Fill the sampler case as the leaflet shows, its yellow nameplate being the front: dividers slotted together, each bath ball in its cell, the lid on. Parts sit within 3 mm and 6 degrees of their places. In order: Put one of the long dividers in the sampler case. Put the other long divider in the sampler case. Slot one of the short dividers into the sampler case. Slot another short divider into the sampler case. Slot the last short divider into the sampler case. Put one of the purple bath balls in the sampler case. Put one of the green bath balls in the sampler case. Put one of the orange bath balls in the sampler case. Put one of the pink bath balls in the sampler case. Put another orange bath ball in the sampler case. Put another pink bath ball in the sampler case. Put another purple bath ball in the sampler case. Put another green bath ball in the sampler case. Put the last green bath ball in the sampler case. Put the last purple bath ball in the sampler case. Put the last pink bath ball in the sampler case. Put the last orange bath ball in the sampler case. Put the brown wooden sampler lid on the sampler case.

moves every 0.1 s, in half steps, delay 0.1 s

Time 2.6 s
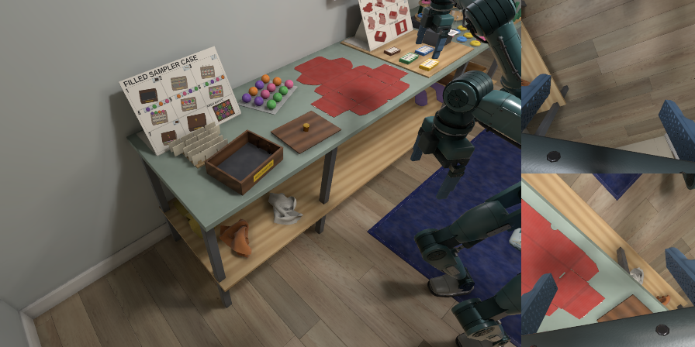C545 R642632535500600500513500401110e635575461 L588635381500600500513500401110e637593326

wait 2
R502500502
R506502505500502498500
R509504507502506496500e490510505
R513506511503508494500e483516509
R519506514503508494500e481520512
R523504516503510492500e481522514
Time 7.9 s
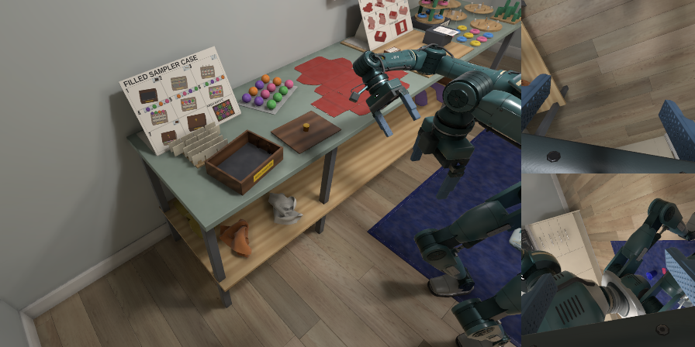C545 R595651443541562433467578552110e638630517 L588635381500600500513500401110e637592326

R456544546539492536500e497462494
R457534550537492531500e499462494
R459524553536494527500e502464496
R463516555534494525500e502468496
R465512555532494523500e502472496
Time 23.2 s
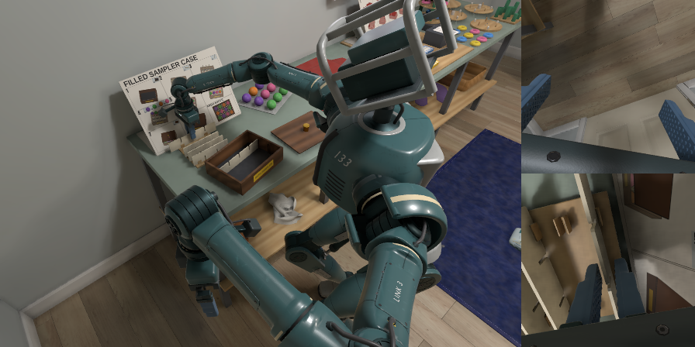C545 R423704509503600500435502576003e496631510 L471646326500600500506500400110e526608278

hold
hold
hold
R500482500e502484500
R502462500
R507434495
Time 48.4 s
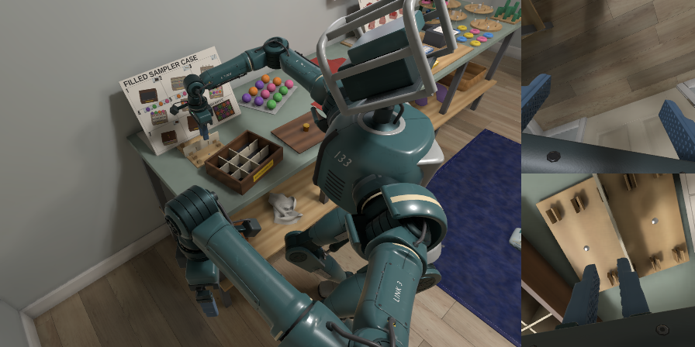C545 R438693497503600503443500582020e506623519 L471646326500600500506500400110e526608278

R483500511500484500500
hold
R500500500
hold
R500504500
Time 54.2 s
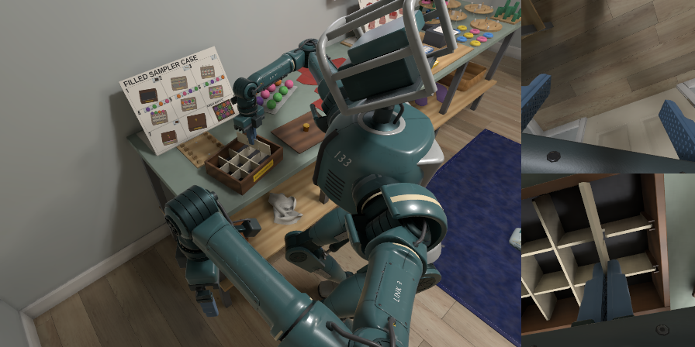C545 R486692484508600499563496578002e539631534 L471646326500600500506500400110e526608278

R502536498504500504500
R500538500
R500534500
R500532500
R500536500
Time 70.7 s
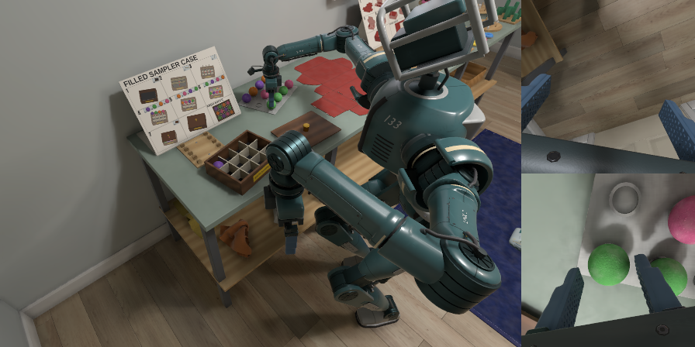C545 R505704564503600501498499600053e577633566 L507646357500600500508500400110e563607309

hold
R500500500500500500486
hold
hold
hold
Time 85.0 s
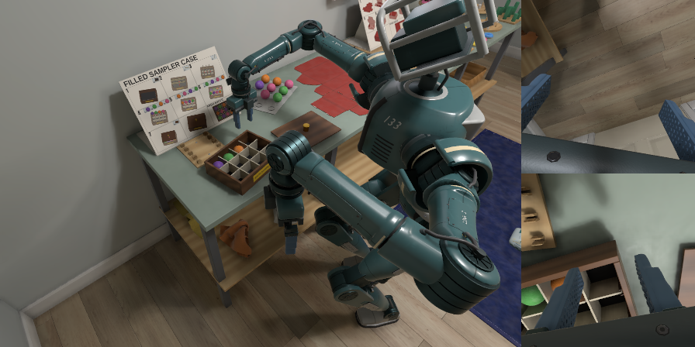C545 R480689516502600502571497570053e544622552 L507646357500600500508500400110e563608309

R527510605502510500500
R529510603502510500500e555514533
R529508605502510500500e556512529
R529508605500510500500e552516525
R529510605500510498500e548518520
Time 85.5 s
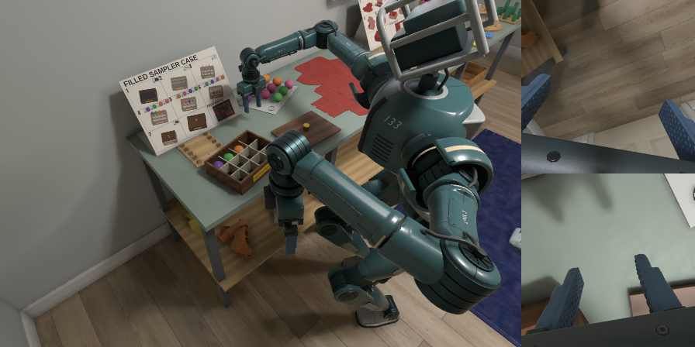C545 R488691544502600502577497563053e559626561 L507646357500600500508500400110e563608309

R529510603502510500500e541516516
R529510603502512500500e537514513
R529510603502512500500e531512509
R527510605502510500500
R525508599502510500500
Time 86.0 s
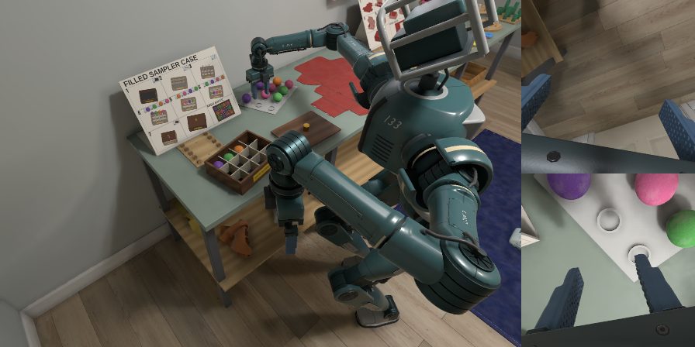C545 R495693572503600502583497555053e569630564 L507646357500600500508500400110e563608309

R521506576502508500500
R516504552502506500500
R508502527
hold
hold
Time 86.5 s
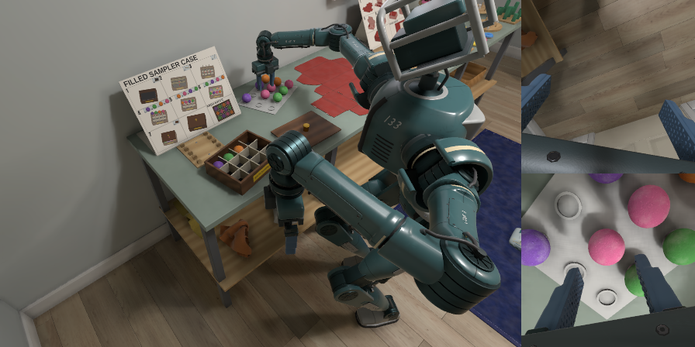C545 R499694584503600503586496552053e570631565 L507646357500600500508500400110e563608309

hold
R498518500498500500500
R498536500496500500500
R500544500
R500538498
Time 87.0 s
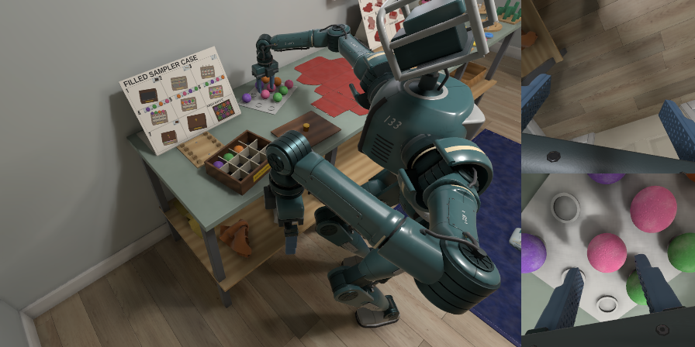C545 R498701584503600501586497552053e569631564 L507646357500600500508500400110e563608309

R500522498
R498508500
hold
R500500500500500500486
hold
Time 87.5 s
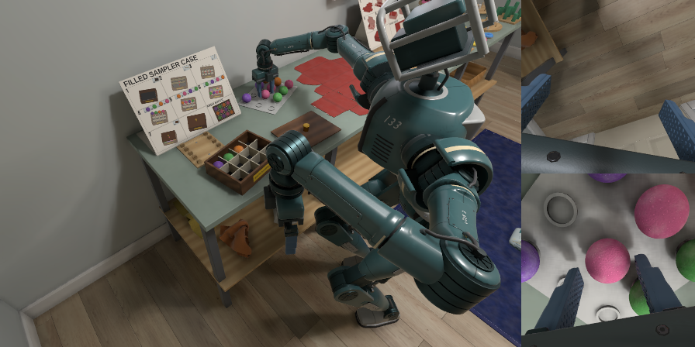C545 R498704584503600501586497552050e568631564 L507646357500600500508500400110e563608309

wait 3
R500500500500500500495
hold
hold
R500480500
R500456498
R499434488500502500500
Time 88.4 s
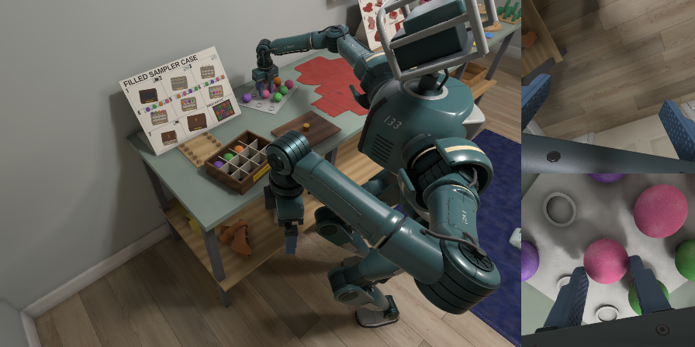C545 R498699584503600501586497552043e569631564 L507646357500600500508500400110e563608309

R495426469500506500500
R487442443500510500500
R483468416500512500500
R481488400498514500500
R477498394498514500500e479488492
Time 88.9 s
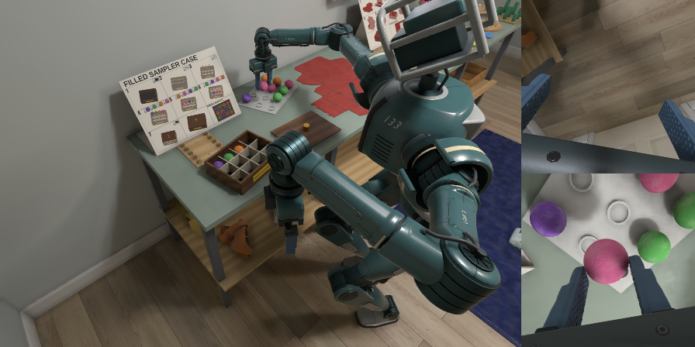C545 R495687567503600502590497543043e570630564 L507646357500600500508500400110e563608309

R477500392498514500500e471484491
R478500390498514500500e465484489
R479502392498514500500e455482484
R477502392498516500500
R477500392498516500500
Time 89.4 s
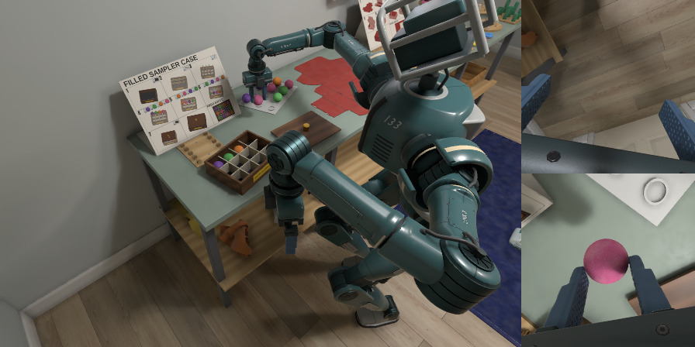C545 R490687541503600501595497532043e559625561 L507646357500600500508500400110e563608309

R480502390498514500500
R478500390498514500500
R477500392500514500500
R479500392500514500500e436478454
R481500398498514500500e438480450
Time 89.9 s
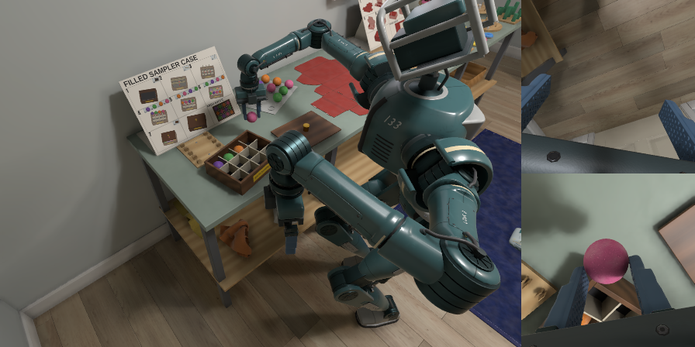C545 R483688508503600502598496517043e542620551 L507646357500600500508500400110e563608309

R483500420498512500500e455484460
R489502445498508500500e468496471
R494498471e483500484
R499498492e498498498
hold
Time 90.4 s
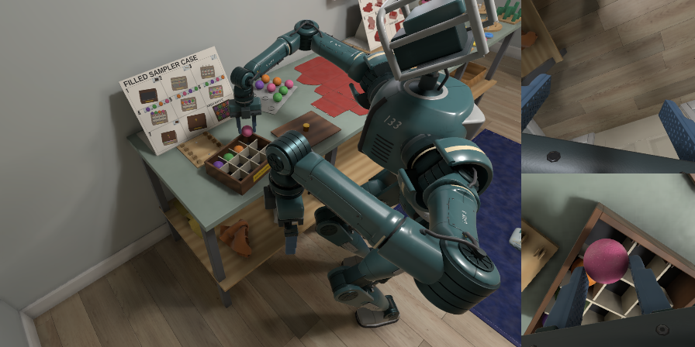C545 R481688495503600501599497511043e535618544 L507646357500600500508500400110e563608309

hold
R500516502
R500532502502502500500
R500542502
R498540500
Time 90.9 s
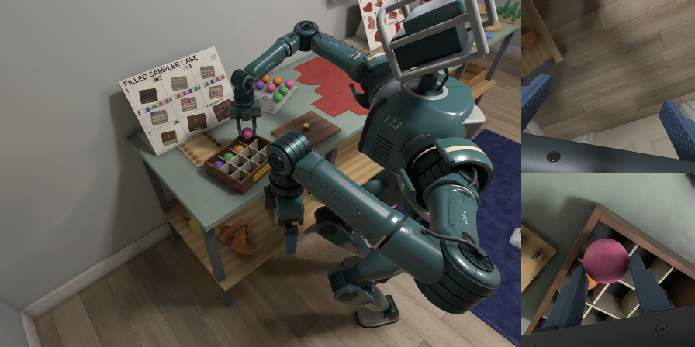C545 R481693495503600502599497510043e534620544 L507646357500600500508500400110e563608309

R500532500
R500520500500500500510
R500510500
hold
hold
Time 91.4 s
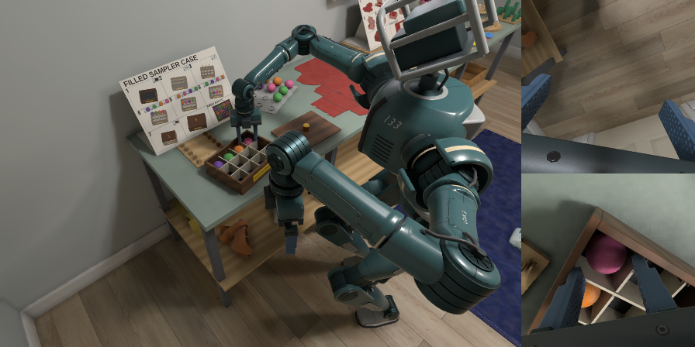C545 R481699495503600502599497510052e533622543 L507646357500600500508500400110e563608309

R498500500500500502490
R498500500500498502490
R500500500500498500497
hold
hold
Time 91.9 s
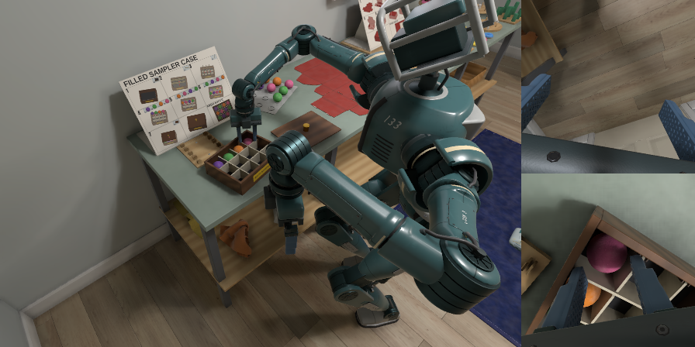C545 R481699495503600502599497511045e533622544 L507646357500600500508500400110e563608309

R500474500
R502448502
R505442514502496500500
R507452533506492501509
R513474563510486501500
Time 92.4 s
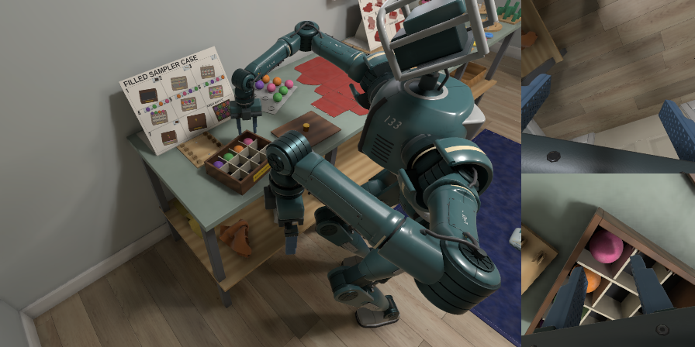C545 R482687500502600504599497515053e537619546 L507646357500600500508500400110e563608309

R518496590512480501500
R521506604512478503500e556508543
R523508606514476503500e559512541
R521508608516476505500e563516540
R521508608514476505500
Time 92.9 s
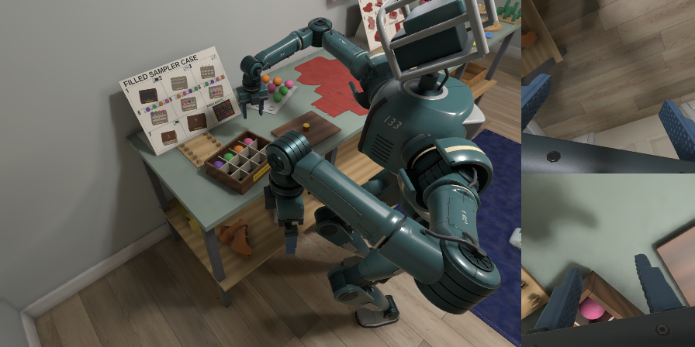C545 R487688526498599515594497534054e552622557 L507646357500600500508500400110e563608309

R521506608514476505500
R521506606514478505500
R521506606513478507500
R521506608513476507500
R521506608513476507500
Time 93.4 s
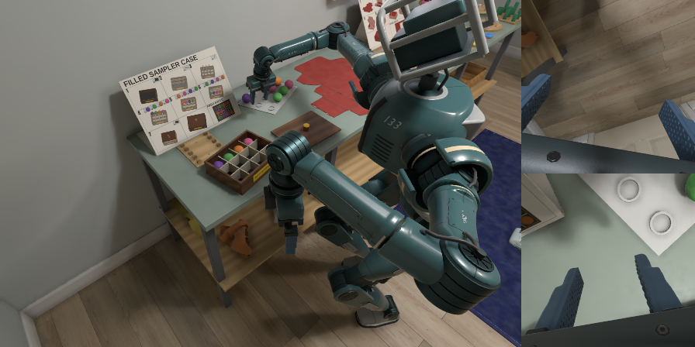C545 R492690555488597523584498554054e571630565 L507646357500600500508500400110e563608309

R521506606513476507500
R519506606513478509500
R519506606511478509500
R521506606511476509500e550528500
R521506606511476509500e546530498
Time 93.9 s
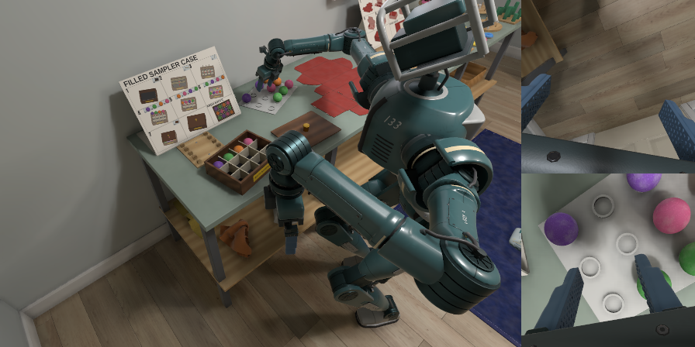C545 R498692586473592528569497573054e587638566 L507646357500600500508500400110e563608309

R519506604511476509500e536524497
R519506604511476511500e530518497
R521504602509478511500e524516496
R520504598509478511500e514508497
R513504577507482509500e504502498
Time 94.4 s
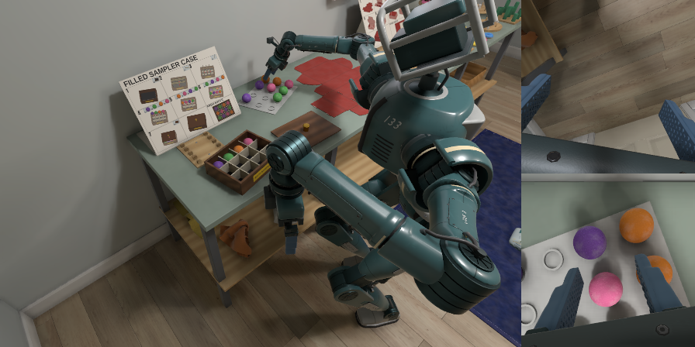C545 R503693611460587528553498585054e594642566 L507646357500600500508500400110e563608309

R510502551505488507500e498504500
R504500524
R501500508
hold
hold
R494510501
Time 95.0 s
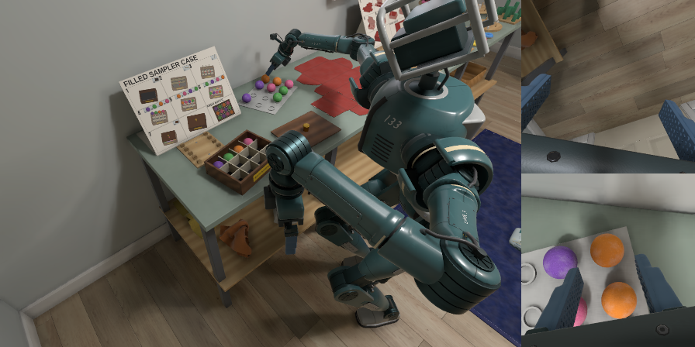C545 R504693618456585527549498587054e594643566 L507646357500600500508500400110e563608309

R488522505
R479536508498498500500
R475546512
R479538512498500500500
R487526509
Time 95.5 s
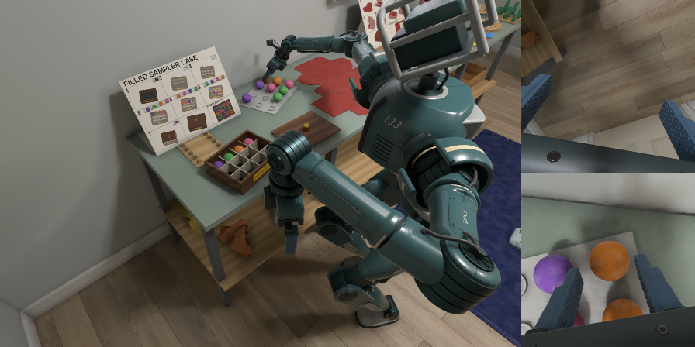C545 R499702621456586526548499588054e585638566 L507646357500600500508500400110e563608309

R494512503
hold
hold
R500500500500500500486
hold
hold
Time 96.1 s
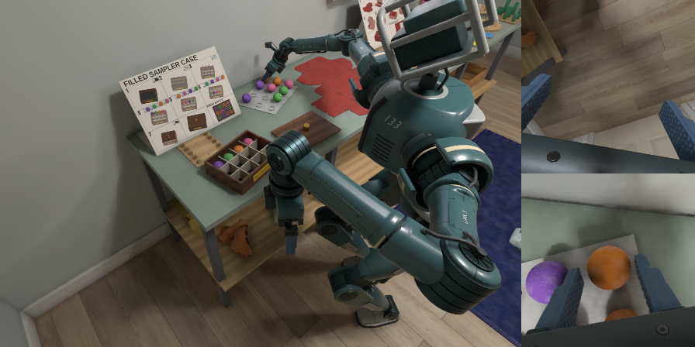C545 R498704621456586526548499588044e583637566 L507646357500600500508500400110e563608309

R500500500500500500494
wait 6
R500500498
hold
hold
hold
R500480500
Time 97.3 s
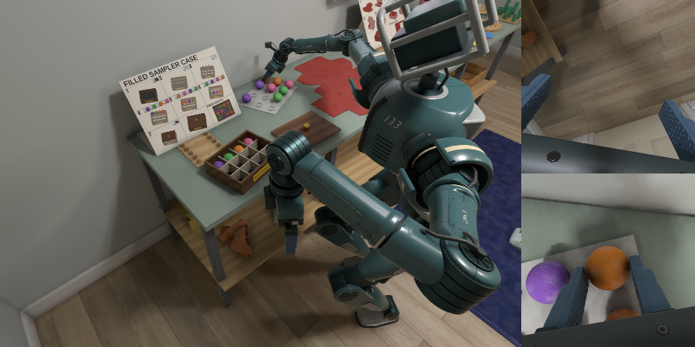C545 R498704621456586526548499588042e583637566 L507646357500600500508500400110e563608309

R500456498e512496501 Le500502500
R499430490500494498500
R496420474499488494500
R487434445497482494500
R481462414497478492500
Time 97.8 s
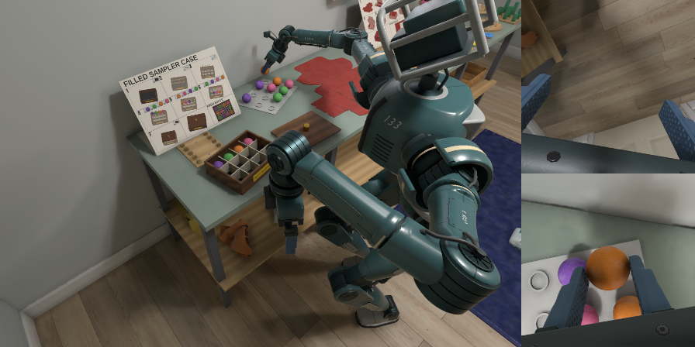C545 R497688615457588521541499591042e587637566 L507646357500600500508500400110e563608309

R479484396497476492500
R476496387495474490500
R474502385495472490500
R474504383495472490500
R474502383497474490500
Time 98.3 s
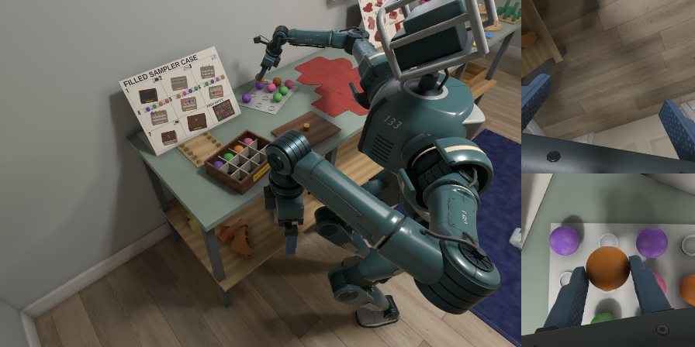C545 R490686582463592507515499599042e586636566 L507646357500600500508500400110e563608309

R476502383497474490500
R476502385497472490500
R476502385499472490500
R476500385499474490500
R478502386499474488500
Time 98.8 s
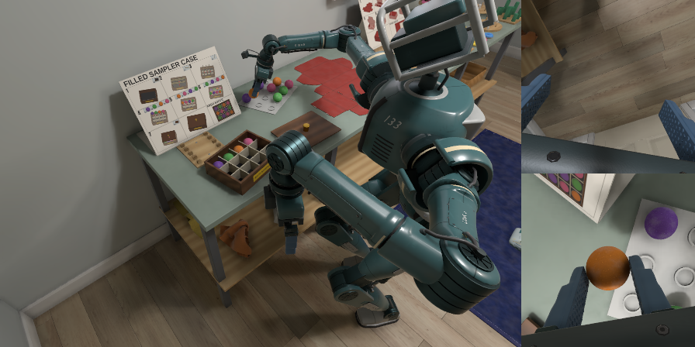C545 R484687551472596497490500600042e576632566 L507646357500600500508500400110e563608309

R478502386501472490500e437474486 Le500500500
R478500386501472490500
R478496390501474490500
R480504388501474490500
R478502388503474490500
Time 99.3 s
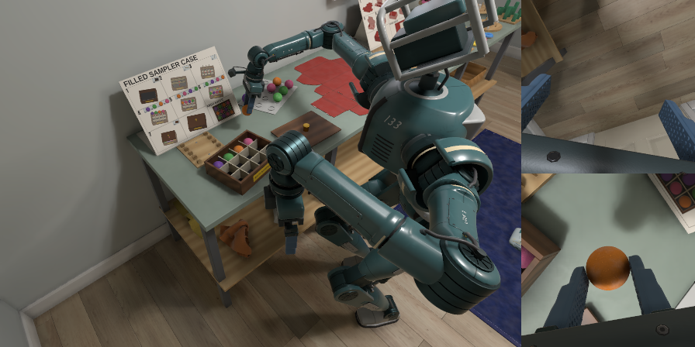C545 R479687523481598493468500595042e557625560 L507646357500600500508500400110e563608309

R478500388503474490500e416476452
R478500390503472490500e420472447
R478500390503472492500
R478500390505474492500
R478502390505474490500
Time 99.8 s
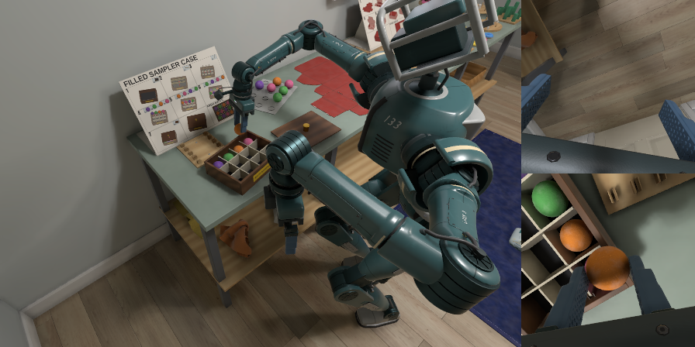C545 R473688493492600494445501584042e535620544 L507646357500600500508500400110e563608309

R478500390505474492500
R480500390505474492500
R477500392507474493500
R479502398507474493500
R483500416504480496500e463498416
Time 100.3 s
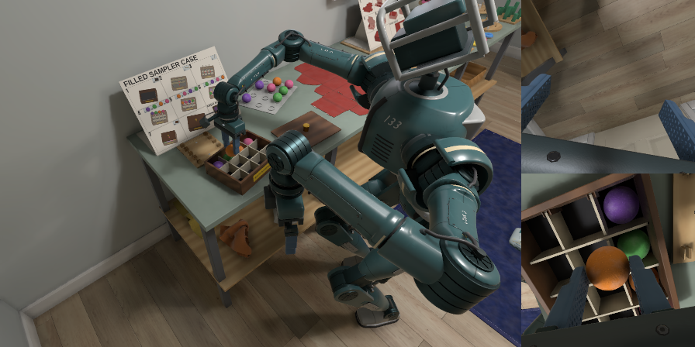C545 R467688464502600498427502568042e517620519 L507646357500600500508500400110e563608309

R489500443504486498500
R494498473
R497500492500498500500
hold
hold
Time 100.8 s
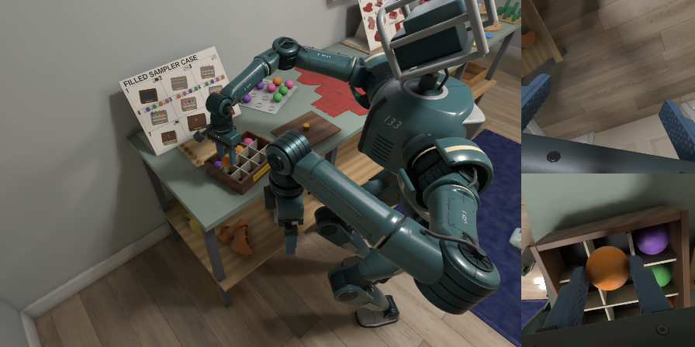C545 R465688456503600500422502563042e514619511 L507646357500600500508500400110e563608309

hold
hold
R500498504
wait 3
R500516504
R497532506502498500500
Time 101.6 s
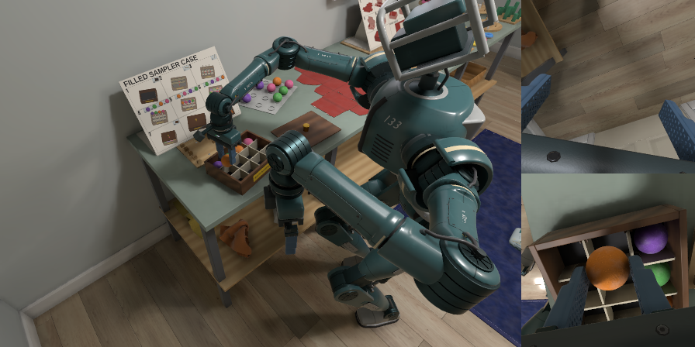C545 R465688457503600500422502563042e514620512 L507646357500600500508500400110e563608309

R498542504
R498542500
R500534500
R500522500500500502510
R500508500500500502503
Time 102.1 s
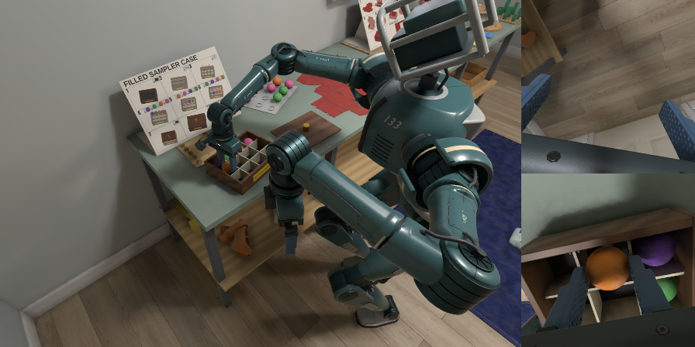C545 R465698457502600501422501562046e514624511 L507646357500600500508500400110e563608309

hold
hold
R500500500
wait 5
R500474500
R502448502
R507440513
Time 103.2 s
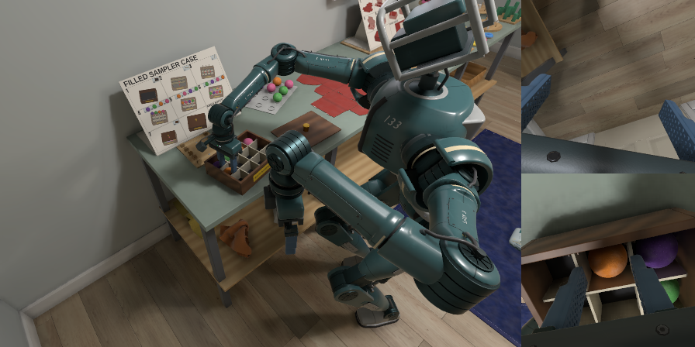C545 R465695457502600501422501562045e514622512 L507646357500600500508500400110e563608309

R513452529500500498508
R523474558500498500500
R535494583500496500500
R540504598e547494586
R541506600500496500500e553498585
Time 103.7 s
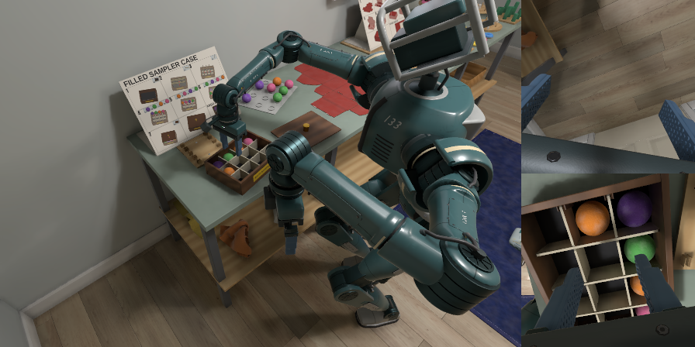C545 R472687475502600501421501561053e522618529 L507646357500600500508500400110e563608309

R541506600e559500581
R541506602500496500500
R541506602
R539506602502498498500
R541508600502496498500
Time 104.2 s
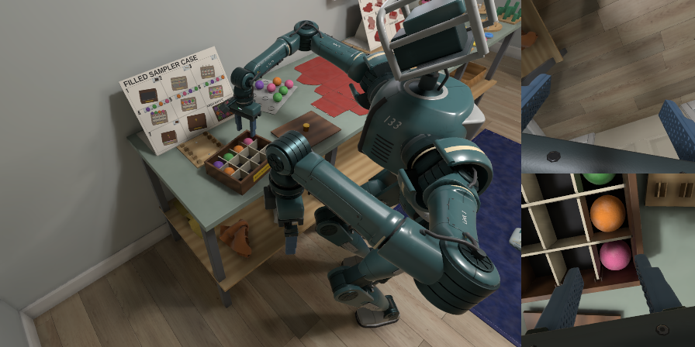C545 R483688502502600501419501558053e540620549 L507646357500600500508500400110e563608309

R541508600
R541506602502498500500
R539506602502496500500
R541506600
R541506602500498500500
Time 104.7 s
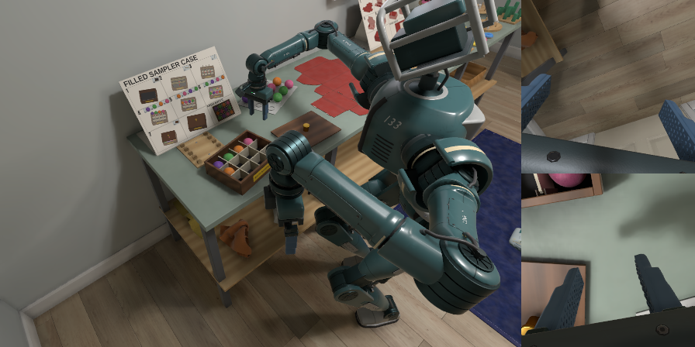C545 R493690527502600501417501556053e562627562 L507646357500600500508500400110e563608309

R541506602502496500500
R541506602502496498500
R541506600
R541506602502498500500
R541508602502496500500
